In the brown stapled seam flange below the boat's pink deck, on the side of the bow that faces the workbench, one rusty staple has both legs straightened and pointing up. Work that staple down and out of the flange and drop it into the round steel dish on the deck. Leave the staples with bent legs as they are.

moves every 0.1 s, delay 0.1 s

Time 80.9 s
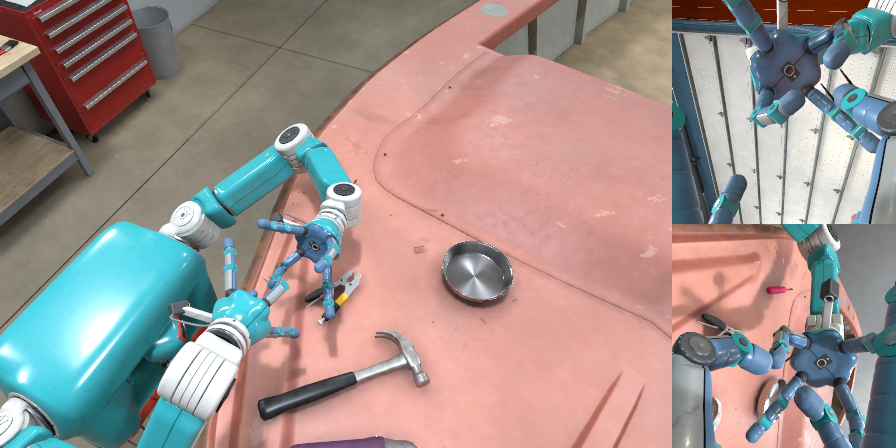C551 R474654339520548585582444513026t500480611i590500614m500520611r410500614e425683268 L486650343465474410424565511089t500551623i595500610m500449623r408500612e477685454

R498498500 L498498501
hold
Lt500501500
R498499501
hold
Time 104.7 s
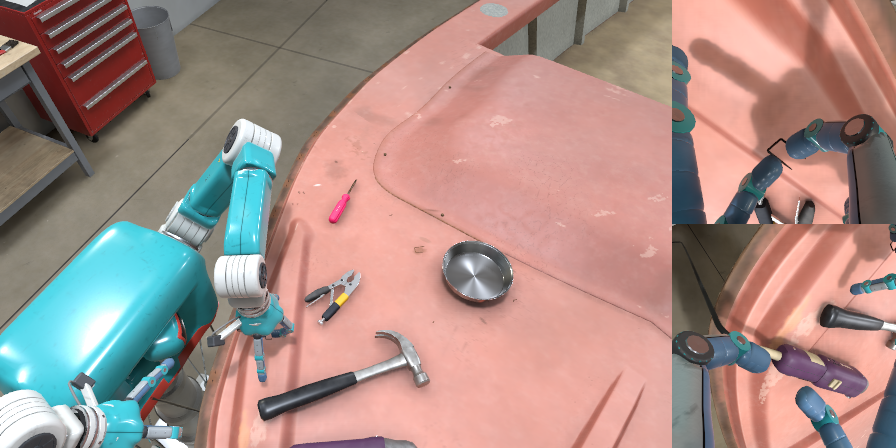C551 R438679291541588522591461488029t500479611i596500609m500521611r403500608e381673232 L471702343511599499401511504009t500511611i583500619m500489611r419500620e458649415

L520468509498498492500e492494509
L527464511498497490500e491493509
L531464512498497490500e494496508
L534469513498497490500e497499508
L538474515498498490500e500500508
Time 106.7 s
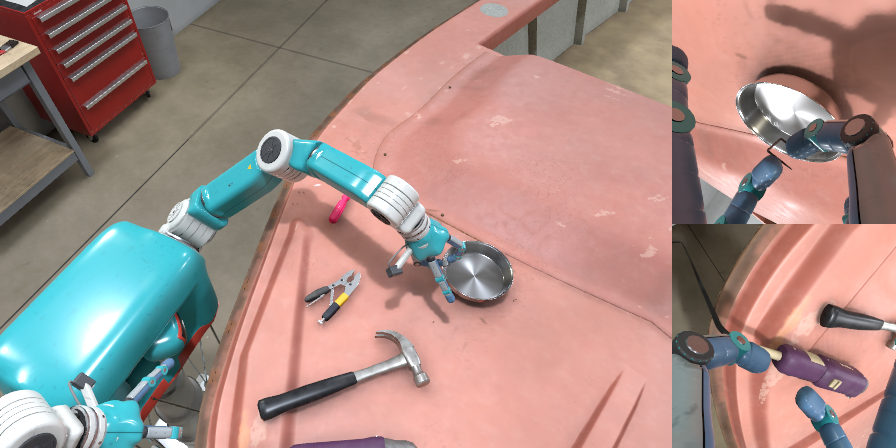C551 R438679292541588522591461488029t500479611i596500609m500521611r403500608e381673232 L561691377559581495419559503009t500511611i582500619m500489611r419500620e475665424

L535514511501504495500
L527512508501503496500
L517509505501502497500
L510508503500502498500
L505504502
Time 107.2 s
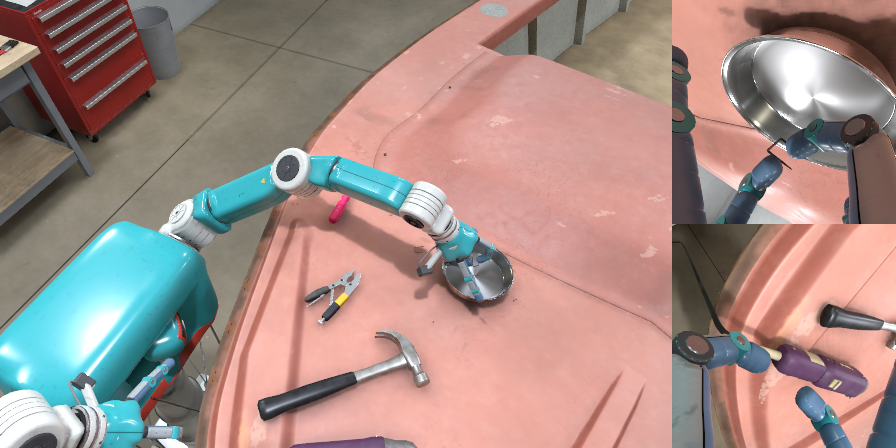C551 R438679291541588522591461488029t500479611i596500609m500521611r403500608e381673232 L575698381563577493423564509009t500511611i582500619m500489611r419500620e481673421

hold
hold
hold
hold
hold
L498498501
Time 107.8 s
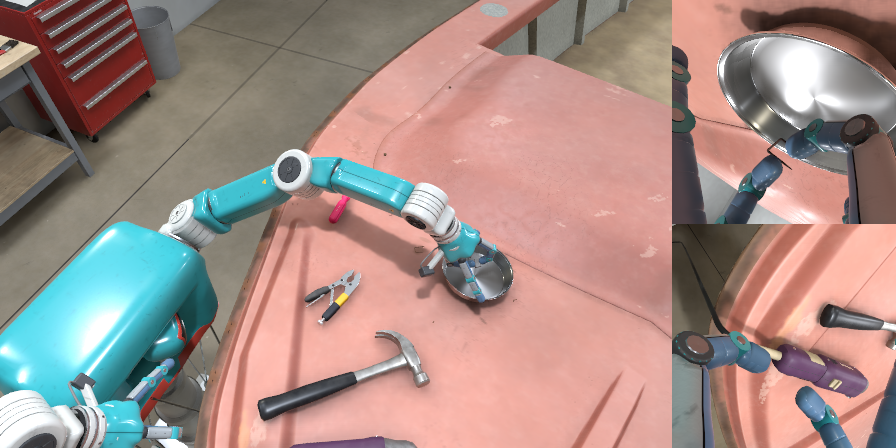C551 R438679292541588522591461488029t500479611i596500609m500521611r403500608e381673232 L576698381564577493424564509009t500511611i582500619m500489611r419500620e481673421

hold
L499498501
hold
hold
Lt500497498m500504498r499500499
Lt500499499m500501499r499500500
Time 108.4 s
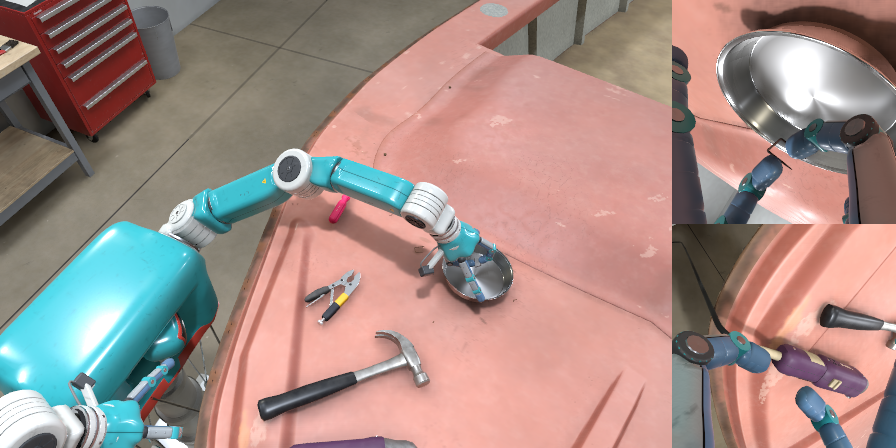C551 R438679292541588522591461488029t500479611i596500609m500521611r403500608e381673232 L576698381564577493424564509009t500511611i582500619m500489611r419500620e481673421

Lt500501500m500499500r500500501
Lt500503500m500498500
Lt500504500m500496500
Lt500510500i506500496m500490500r495500496
Lt500513501i508500494m500487500r493500496
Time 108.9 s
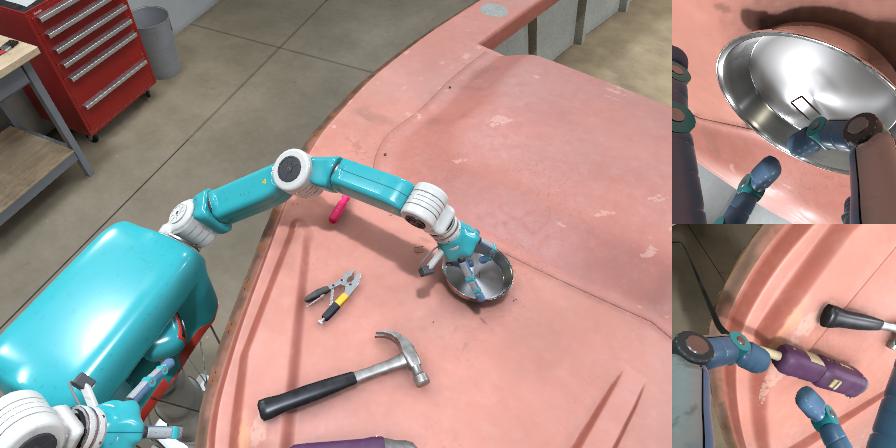C551 R438679292541588522591461488029t500479611i596500609m500521611r403500608e381673232 L576698381564577493424564509015t500515611i583500619m500486611r419500620e481673421

Li511500492r488500492
Li508500493m500493501r490500493
Lt500502500i506500495r492500494
Lr495500496
Lm500499500
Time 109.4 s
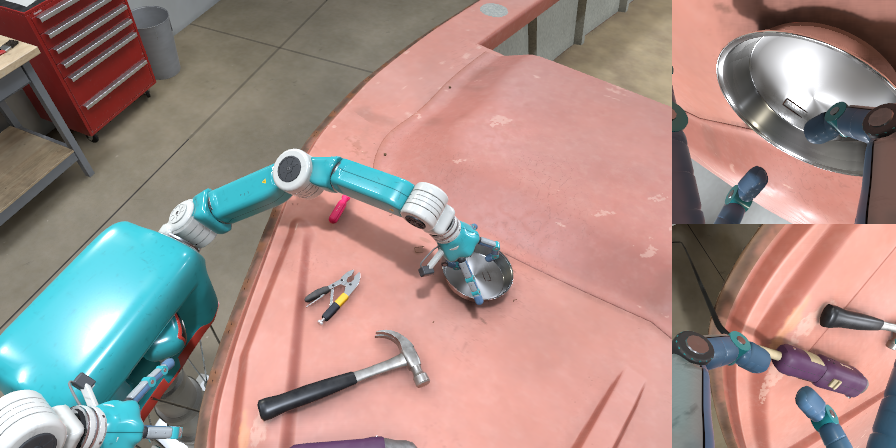C551 R438679292541588522591461488029t500479611i596500609m500521611r403500608e381673232 L576698381564577493424564509040t500527611i593500612m500474611r406500611e481673421

Li502500498
Lr499500499
hold
Li502500498
hold
L498496501t500504500i502500498m500496500
L495489501t500505501m500495501
L489479502
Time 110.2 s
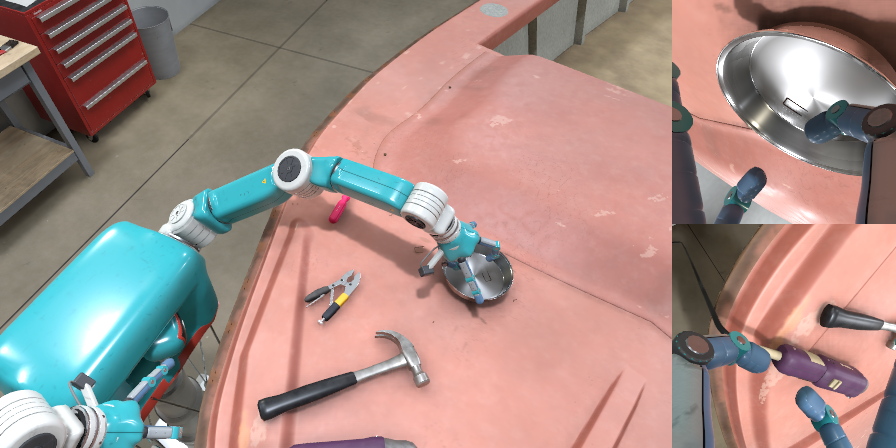C551 R438679292541588522591461488029t500479611i596500609m500521611r403500608e381673232 L575697381563577493424564509044t500529611i591500613m500472611r404500609e480673421

L479470503
L471465504
L465466506e480476519
L461469506
L459472506
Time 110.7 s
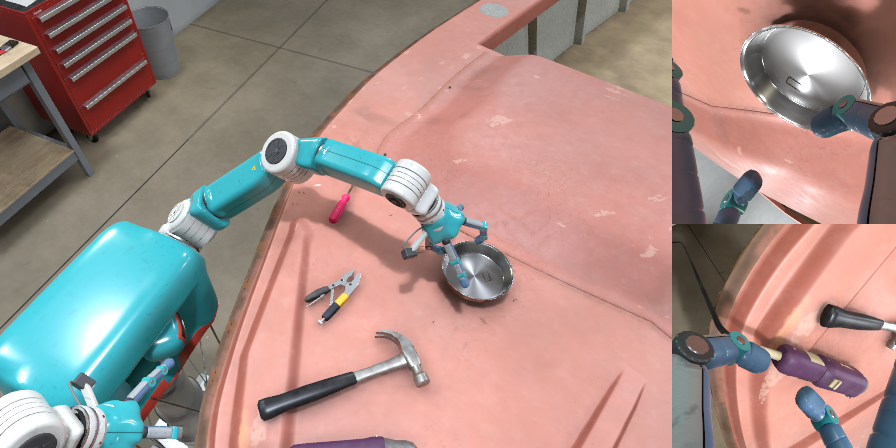C551 R438679292541588522591461488029t500479611i596500609m500521611r403500608e381673232 L562681383564577493424564509050t500532612i590500614m500469612r404500609e471662430

L459475506
L465480505
L473485504
L485491503
hold
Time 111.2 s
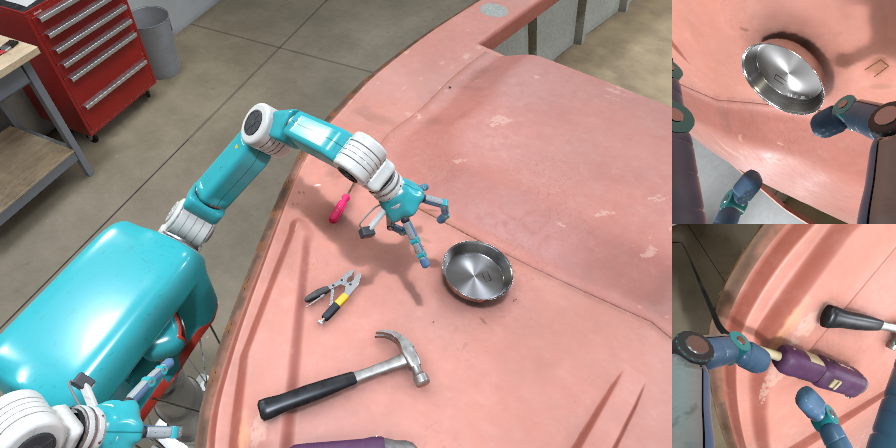C551 R438679292541588522591461488029t500479611i596500609m500521611r403500608e381673232 L543671385564577493424564509050t500532612i590500614m500469612r404500609e463656438

hold
hold
L499499500
hold
L499499500
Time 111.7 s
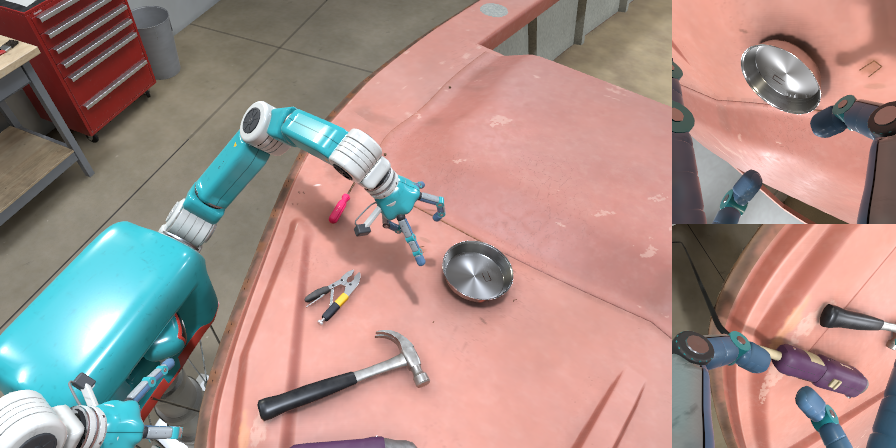C551 R438679292541588522591461488029t500479611i596500609m500521611r403500608e381673232 L543671385564577493424564509050t500532612i590500614m500469612r404500609e464656438

hold
L499499500
hold
hold
hold
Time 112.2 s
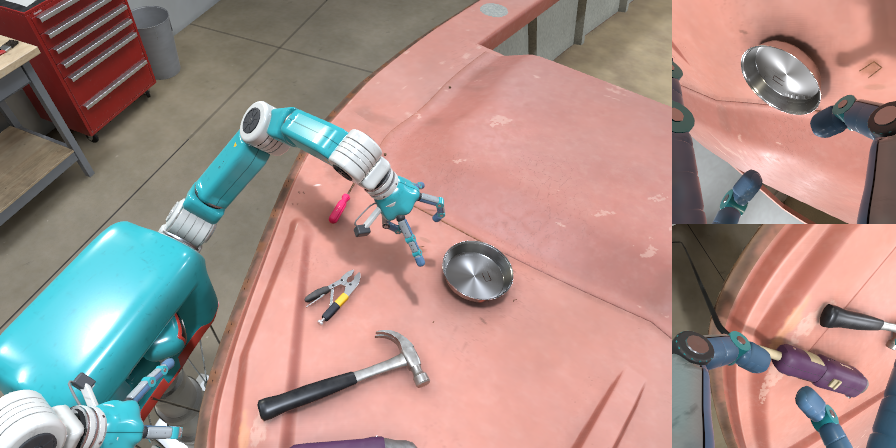C551 R438679292541588522591461488029t500479611i596500609m500521611r403500608e381673232 L543671385563577493424564509050t500532612i590500614m500469612r404500609e464656438

done
